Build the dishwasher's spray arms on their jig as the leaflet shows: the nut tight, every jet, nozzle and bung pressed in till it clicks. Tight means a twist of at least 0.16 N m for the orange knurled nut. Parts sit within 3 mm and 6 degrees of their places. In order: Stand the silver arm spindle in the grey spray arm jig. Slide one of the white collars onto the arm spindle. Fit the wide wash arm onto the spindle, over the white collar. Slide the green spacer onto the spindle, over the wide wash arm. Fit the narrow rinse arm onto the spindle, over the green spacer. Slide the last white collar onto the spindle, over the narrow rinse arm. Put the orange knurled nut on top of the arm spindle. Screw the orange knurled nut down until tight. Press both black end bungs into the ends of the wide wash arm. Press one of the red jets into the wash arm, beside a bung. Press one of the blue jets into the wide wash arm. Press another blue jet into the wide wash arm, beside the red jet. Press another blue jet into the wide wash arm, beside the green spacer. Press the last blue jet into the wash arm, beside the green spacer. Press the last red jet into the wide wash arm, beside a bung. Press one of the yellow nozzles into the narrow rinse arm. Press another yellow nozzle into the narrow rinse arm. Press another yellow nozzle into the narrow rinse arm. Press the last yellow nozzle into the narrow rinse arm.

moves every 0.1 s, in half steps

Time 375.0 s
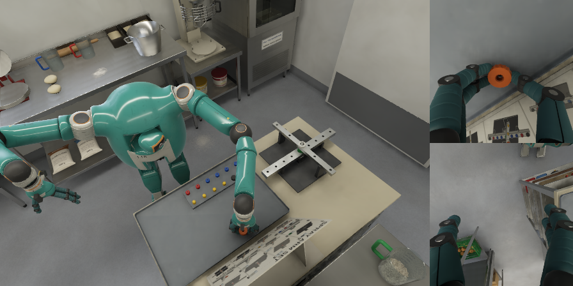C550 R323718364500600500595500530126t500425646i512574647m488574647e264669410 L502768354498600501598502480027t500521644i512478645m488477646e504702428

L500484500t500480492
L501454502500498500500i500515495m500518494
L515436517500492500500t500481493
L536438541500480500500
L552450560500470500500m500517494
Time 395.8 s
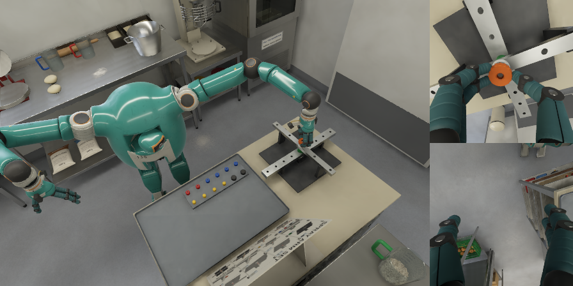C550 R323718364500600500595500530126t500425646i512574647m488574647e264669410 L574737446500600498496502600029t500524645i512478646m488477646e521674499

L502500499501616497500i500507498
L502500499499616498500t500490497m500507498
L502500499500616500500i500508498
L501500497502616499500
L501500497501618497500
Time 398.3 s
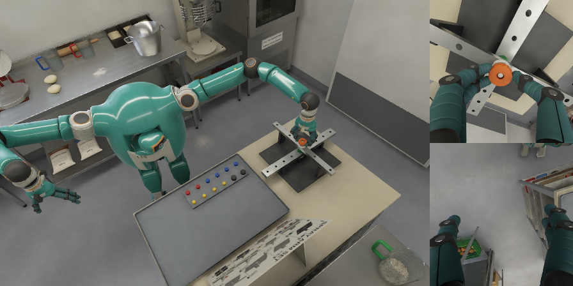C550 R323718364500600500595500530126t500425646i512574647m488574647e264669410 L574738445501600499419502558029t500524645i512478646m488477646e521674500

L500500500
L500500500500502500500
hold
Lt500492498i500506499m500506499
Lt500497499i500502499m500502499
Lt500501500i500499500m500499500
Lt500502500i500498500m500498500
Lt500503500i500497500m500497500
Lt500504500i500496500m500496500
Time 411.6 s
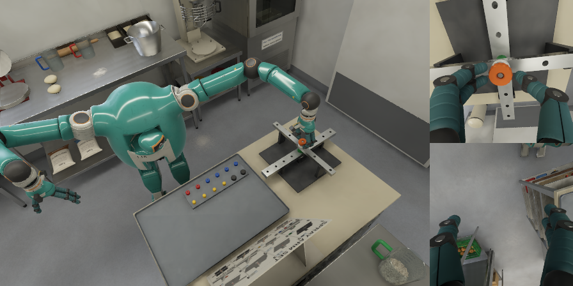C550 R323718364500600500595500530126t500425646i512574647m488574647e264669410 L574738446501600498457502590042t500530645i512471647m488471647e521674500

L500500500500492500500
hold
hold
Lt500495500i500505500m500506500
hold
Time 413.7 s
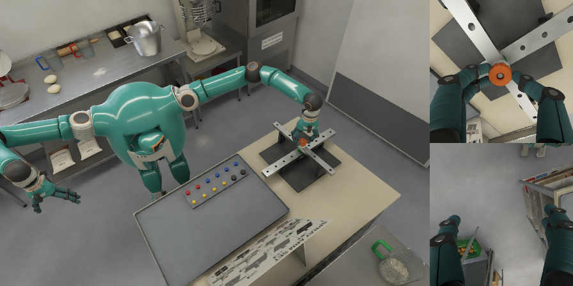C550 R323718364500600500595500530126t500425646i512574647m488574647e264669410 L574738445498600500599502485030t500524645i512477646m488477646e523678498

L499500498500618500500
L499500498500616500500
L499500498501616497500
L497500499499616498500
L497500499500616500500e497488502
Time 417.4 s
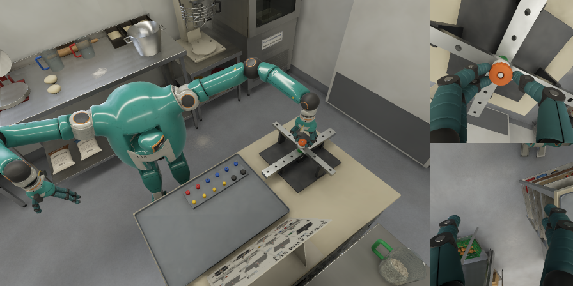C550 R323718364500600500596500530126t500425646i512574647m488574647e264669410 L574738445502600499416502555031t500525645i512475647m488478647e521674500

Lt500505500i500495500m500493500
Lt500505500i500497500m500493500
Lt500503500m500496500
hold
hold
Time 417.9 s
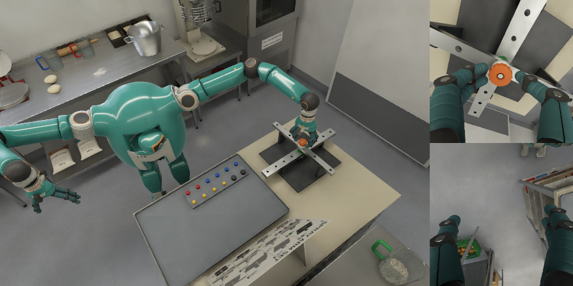C550 R323718364500600500595500530126t500425646i512574647m488574647e264669410 L574738445502600499417502555042t500530645i512471647m488471647e521674500

L500500500500484500500
L500498500500452500500
L499498498500422500500
L501500497501404502500
L501500497499402503500
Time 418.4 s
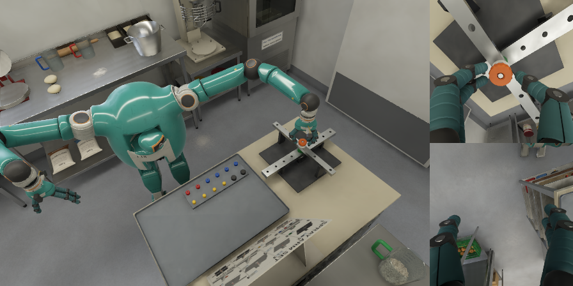C550 R323718364500600500595500530126t500425646i512574647m488574647e264669410 L574738445502600500400502496042t500530645i512471647m488471647e522675499

L500500500500410500500
L500500500500436500500
L500500500500472500500
L500500500500494500500
hold
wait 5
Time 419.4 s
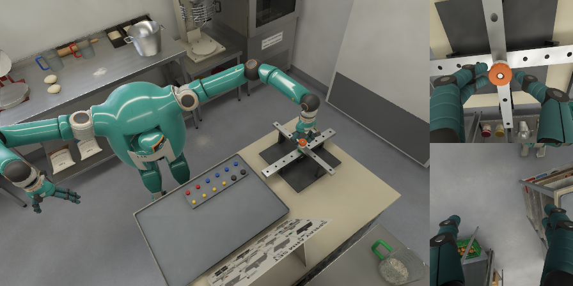C550 R323718364500600500595500530126t500425646i512574647m488574647e264669410 L574738445502600501408502460042t500530645i512471647m488471647e522675499

L501504502
L501506502
hold
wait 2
Lt500496500i500505500m500505500
hold
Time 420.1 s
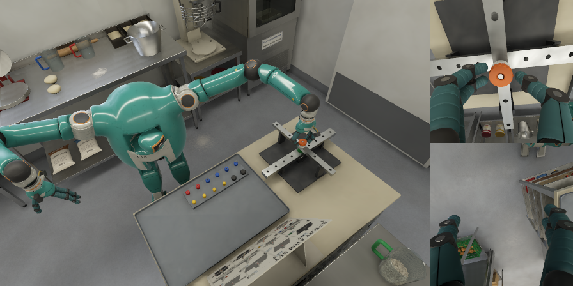C550 R323718364500600500595500530126t500425646i512574647m488574647e264669410 L574739445502600501408502460040t500529645i512472647m488472647e522676499

Lt500496500i500505500m500505500
Lt500496500i500505500m500505500
Lt500496500i500504500m500505500
Lt500494499i500505499m500504499
Lt500482493i500514495m500513495
Lt500471487i500523491m500522491
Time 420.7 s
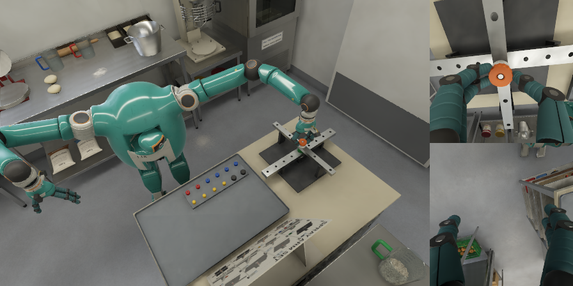C550 R323718364500600500595500530126t500425646i512574647m488574647e264669410 L574739445502600501408502460028t500524645i512478646m488479646e522676499

L500500500500510500500i500522491
L500500500500526500500i500522492m500522492
L500498500500540500500m500521492
L500498500499544498500m500519493
L499500498499534498500t500475490i500522492m500517494
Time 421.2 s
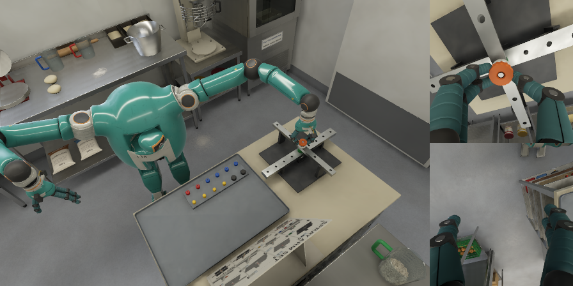C550 R323718364500600500595500530126t500425646i512574647m488574647e264669410 L574739446502600500401502487025t500522644i512478647m488482645e522675500

L499500498500518500500t500477491i500522492m500514495
Lt500478491i500521492m500512495
Lt500480492m500511496
Li500520492m500510496
L500500496500508500500t500481493i500520493
L501500497500522500500
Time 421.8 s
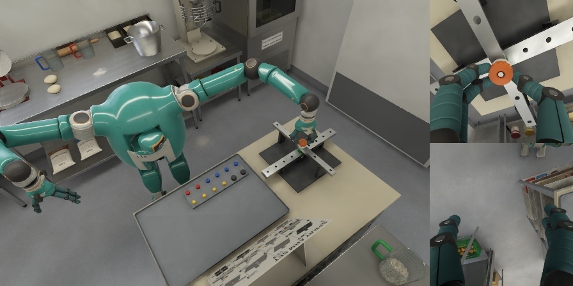C550 R323718364500600500595500530126t500425646i512574647m488574647e264669410 L574739446502600500400502493025t500522644i512477647m488482645e522675500

L501500497500524500500
L500500496500514500500
hold
Li500521492m500508497
L498500497
hold
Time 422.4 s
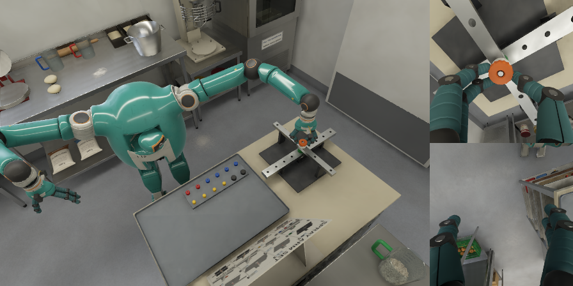C550 R323718364500600500595500530126t500425646i512574647m488574647e264669410 L574739446502600500400502502025t500522644i512476647m488483645e522675500

hold
Lt500490497i500511497m500504499
Lt500501500i500501500m500501500
Lt500502500i500499500m500499500
Lt500503500i500498500m500497500
Lt500503500i500497500m500496500
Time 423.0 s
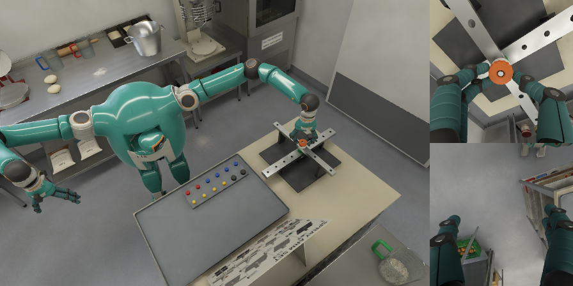C550 R323718364500600500596500530126t500425646i512574647m488574647e264669410 L574739445502600500400502503031t500525645i512474647m488481646e522675500

Lt500505500i500495500m500490500
Lm500489500
Li500498500m500489501
Lt500501501m500495501
Lt500501501m500499501
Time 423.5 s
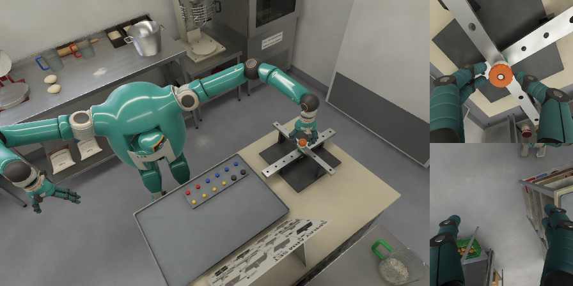C550 R323718364500600500595500530126t500425646i512574647m488574647e264669410 L574739445502600500400502504044t500530645i512470647m488469647e522675499

L497484499m500502500
L489458497500496500500
L464450491500486500500
L430468481500474500500
L409496475498468501500
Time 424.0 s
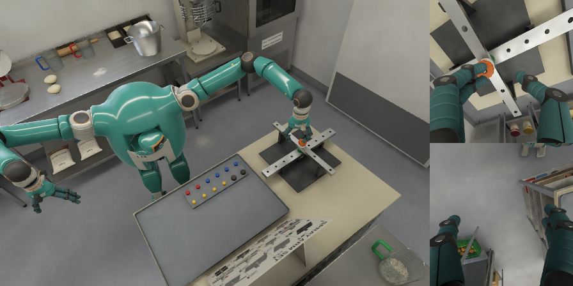C550 R323718364500600500595500530126t500425646i512574647m488574647e264669410 L563731442503600500401503490043t500531646i512470647m488470647e519667502

L403518474499464503500
L405532473499464503500
L406538472499464503500
L405540473499464503500
L405542473499464503500
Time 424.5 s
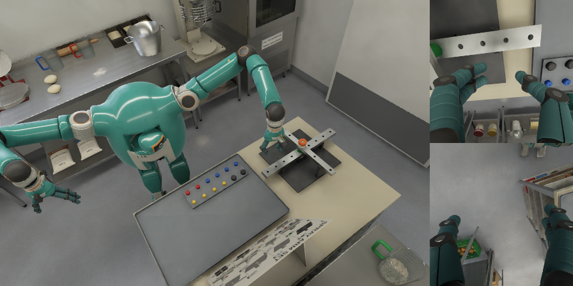C550 R323718364500600500595500530126t500425646i512574647m488574647e264669410 L537740435502600501409502458043t500531646i512470647m488470647e515661503

L405542473498466501500
L405542473500466500500
L405540473501464502500
L406542472499464503500
L420540475499470503500e529578474
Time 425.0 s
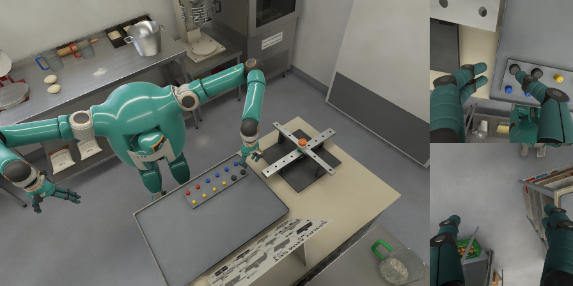C550 R323718364500600500595500530126t500425646i512574647m488574647e264669410 L511752428502600501428502431043t500531646i512470647m488470647e522675499

L443536483500478500500
L467526492500486500500
L487512498
hold
L500500500
hold
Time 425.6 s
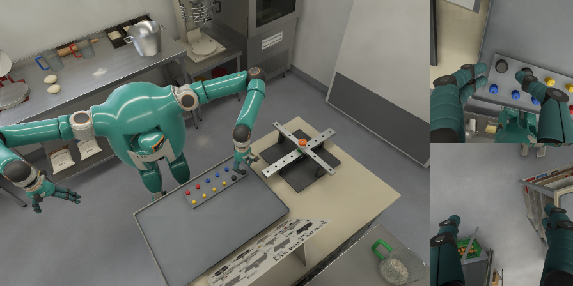C550 R323718364500600500595500530126t500425646i512574647m488574647e264669410 L505756426502600501434502425043t500531646i512470647m488470647e524684496

L499512498t500498500i500502500
L497532499t500490498i500508498m500507499
L496542500t500496500i500504500m500503500
L497536499t500491498i500507499m500507499
L499524498t500482494i500515496m500514496
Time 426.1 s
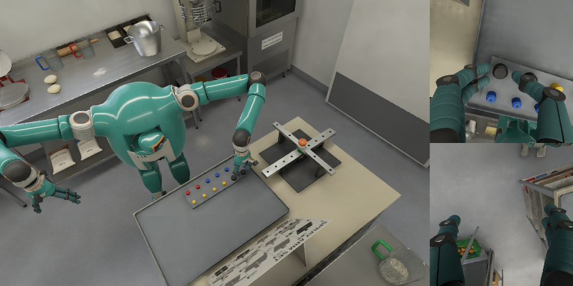C550 R323718364500600500595500530126t500425646i512574647m488574647e264669410 L504764426501600502434502425032t500524645i512475646m488475646e525689494

Lt500502500i500499500m500500501
Li500496501m500496501
Lt500512503i500492502m500494502
Lt500505502i500496501
Lt500497500i500504500m500504500
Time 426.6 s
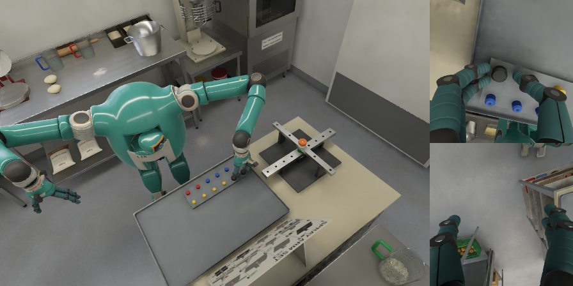C550 R323718364500600500595500530126t500425646i512574647m488574647e264669410 L504765426501600501434502425034t500526645i512475647m488475647e525690494

hold
Lt500495500i500505500m500505500
Lt500496500i500505500m500505500
Lt500496500i500505500m500505500
Lt500499500i500501500m500501500
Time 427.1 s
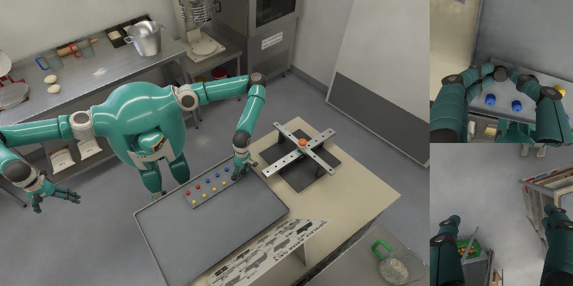C550 R323718364500600500595500530126t500425646i512574647m488574647e264669410 L504765426501600501434502425021t500520645i512482647m488482647e525690494

Lt500491497i500506498m500506498
Lt500483493i500513495m500513495
Lt500479490i500517493m500517493
Lt500481492
Li500515494
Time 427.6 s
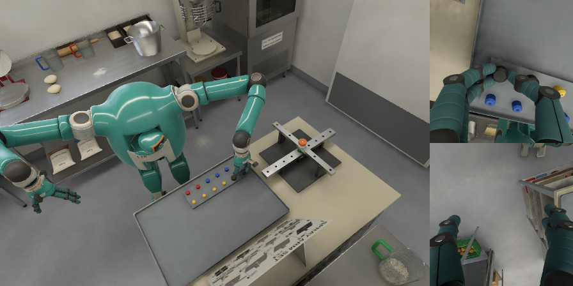C550 R323718364500600500595500530126t500425646i512574647m488574647e264669410 L504765426501600501434502425016t500517644i512484646m488484646e525690494

hold
hold
R492500495500514500500t500508500i500492500m500492500 L500474500t500483492
R487506489500530500500t500512500i500488500m500488500 L500446500
R478534483500546500500t500511500i500489500m500489500 L498424497t500483493i500513496m500515495
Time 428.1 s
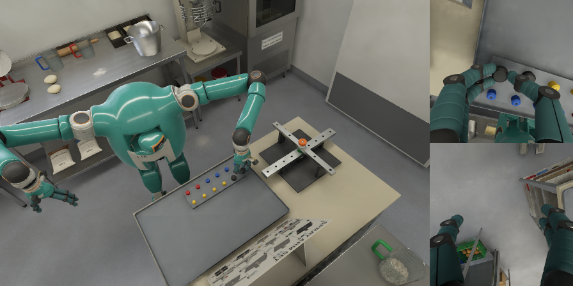C550 R322718363500600500598500519117t500432646i512566647m488566647e264669411 L505759426502600501434502425015t500517644i512484645m488484646e525686495

R471562478500556500500t500509499i500490499m500490499 L492414495
R470572476499562498500t500507500i500489500m500489500 L490408492i500513495
R471574478497562499500t500506500i500489500m500489500 L489408490499500503500t500484493i500513495
R471572478497562499500t500506500i500488500m500488500 L488410488t500486494i500512496m500514495
R471572478497562499500t500507500i500489500m500489500 L488408488t500487495i500510496m500513495
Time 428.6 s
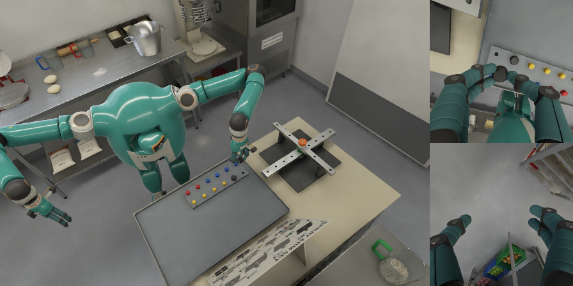C550 R314737357501600499593499463089t500444646i512550647m488550647e263671412 L502735423501600501434501425015t500517644i512485646m488483646e524679494

R470574476499562498500t500507500i500489500m500489500 L488410488m500512495
R471572478499560498500t500508500i500488500m500488500 L489416490t500488496i500509497
R479560484499546498500t500508500i500488500m500488500 L490440492498500501500i500508497m500511496
R487546489500530500500t500509500i500488500m500488500 L492466495t500488495
R493524497498514501500t500509500i500489500m500489500 L497486499i500507497m500510496
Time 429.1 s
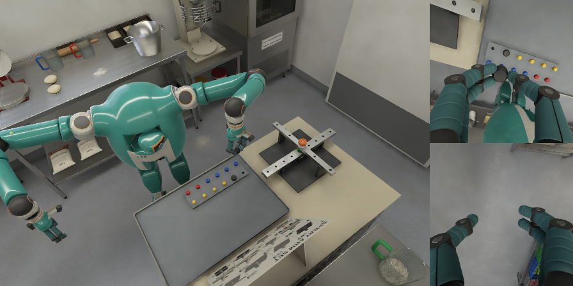C550 R307754352501600499565499424060t500455646i512533647m488533647e263675410 L499716421500600500434500425015t500517645i512485646m488484646e524681487

R497508499t500510500i500495500m500495500 Lt500489496i500506498m500510497
Rt500512500i500496500m500496500
Rt500512500 L500502500i500507498
Rt500504499i500495499m500495499
Rt500513496i500488497m500488497 Lt500490496m500509496
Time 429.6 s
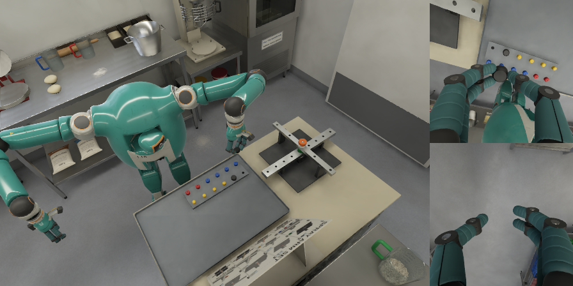C550 R307756352501600498564498423038t500471646i512525647m488525647e263675410 L499715421500600500434500425016t500517645i512484646m488484646e525681487

Rt500505499i500497499m500497499 B500501500
Rt500512497i500494498m500494498 Lt500491496i500507497m500508497 B499505502
Rt500497502i500506502m500506502 B497510504
Lt500489496i500508497m500509497 B496516506
Lt500487495i500509497m500510496 B496521508
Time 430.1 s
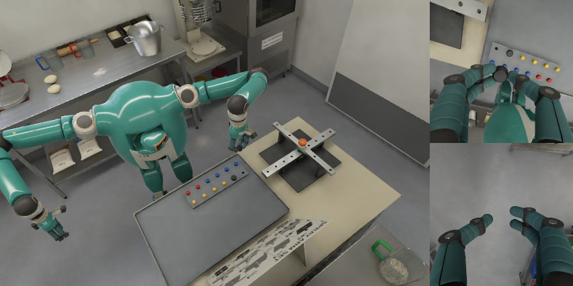C550 R311756353501600498565498424029t500476645i512522646m488522646e267675411 L503715424500600500435500424017t500518645i512484646m488484646e528681491

Ri500503500m500503500 Lt500486494i500510496m500512496 B495525510
Li500511496 B493529511
Lt500486494 B493532512
B492533513
B492535514
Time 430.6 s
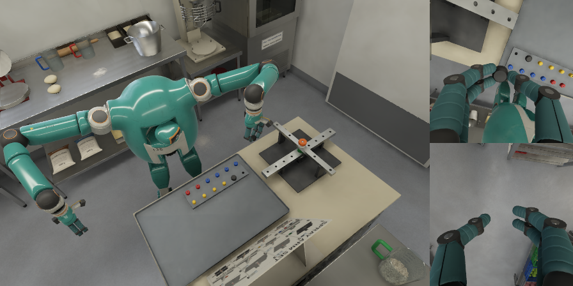C550 R331755358501600498568498427034t500474646i512525646m488525646e284675414 L519715438500600500438500421016t500517645i512484646m488484646e541681505

B492536514
B492535514
B492534514
B493532513
B493530511
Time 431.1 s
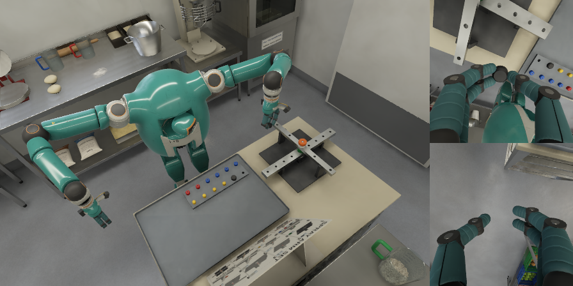C550 R354755366501600498572498431034t500474646i512525646m488525646e304675419 L538715456500600500442500418016t500517645i512484646m488484646e556681524

L499500498 B494527510
B495522509
B496517507
B497513505
B499508503
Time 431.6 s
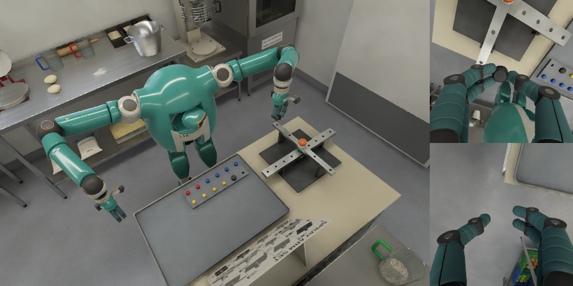C550 R367755371501600498574498433034t500474646i512525646m488525646e316675423 L548715466500600500445500417016t500517645i512484646m488484646e565681535

hold
B500503501
B499508503
B499514506
B498520507
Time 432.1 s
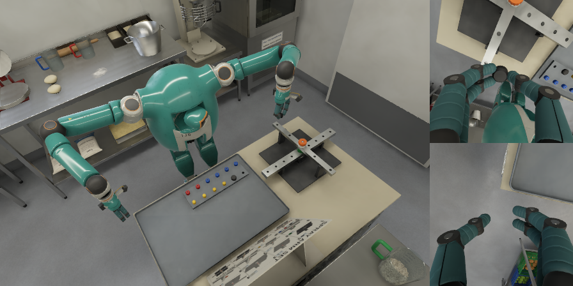C550 R372756372502600499575498434034t500474646i512525646m488525646e320675423 L551715469501600500446500416016t500517645i512484646m488484646e568681538

B498525509
B498528510
B497531512
B497533513
B497535513
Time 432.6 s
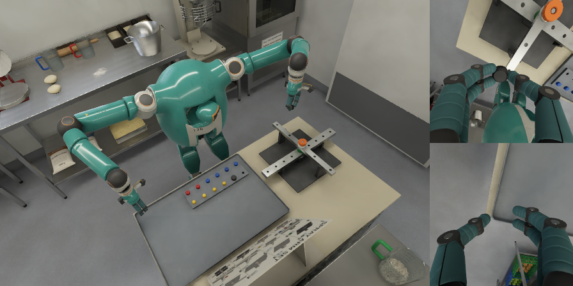C550 R391756378501600499578498437034t500474646i512525646m488525646e337675427 L567715483500600500449500414016t500517645i512484646m488484646e579681552

B497536513
B497536514
B497535514
B497533513
R500500500 B498531512
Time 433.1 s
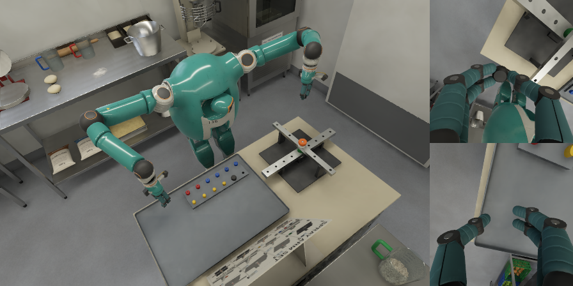C550 R414755387501600499581498441034t500474646i512525646m488525646e357675432 L585715500500600500454500411016t500517645i512484646m488484646e593681570

B498528510
B498524509
B498520508
B499515506
B499510504
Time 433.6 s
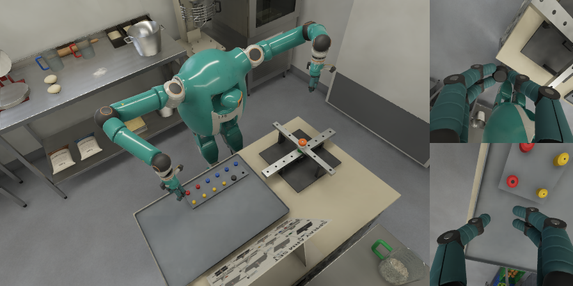C550 R429755393501600498583498444034t500474646i512525646m488525646e371675436 L595715512500600500457500410016t500517645i512484646m488484646e602681582

B500505502
B500503501
B500506502
B501511504
B501517506
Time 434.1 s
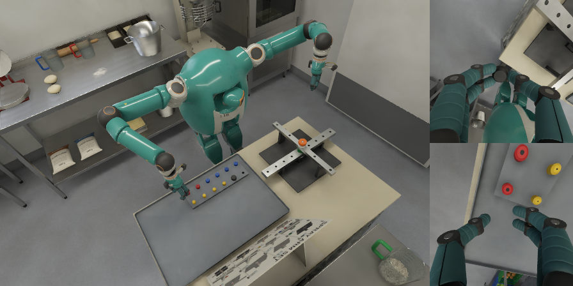C550 R433756394502600499583498445034t500474646i512525646m488525646e375675437 L598715514501600500458500409016t500517645i512484646m488484646e604681585

B501522508
B502526510
B502529512
B502532512
B502534513
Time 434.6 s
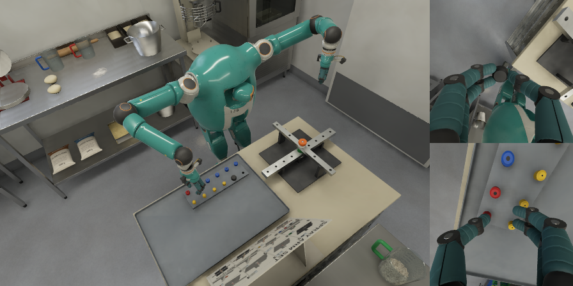C550 R451756400502600499585498448034t500474646i512525646m488525646e391675441 L611715527500600500461500408016t500517645i512484646m488484646e615681598

B502536514
B502536514
B502535513
B501534513
B501532513
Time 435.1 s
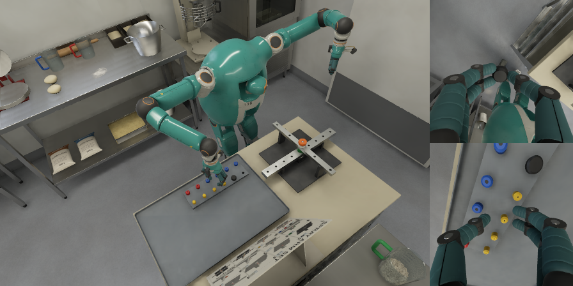C550 R475755409502600499588498452034t500474646i512525646m488525646e412675447 L628715544500600500466500406016t500517645i512484646m488484646e628681615

B502530512
B502526510
B501522508
Li500510497 B501518507
B501513505
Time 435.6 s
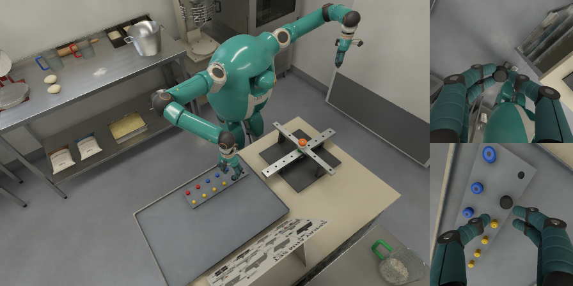C550 R491755417502600499590498456034t500474646i512525646m488525646e427675452 L640716557500600500470500405016t500517645i512484646m488484646e636681628

B501507503
hold
hold
hold
Lt500487495m500511496
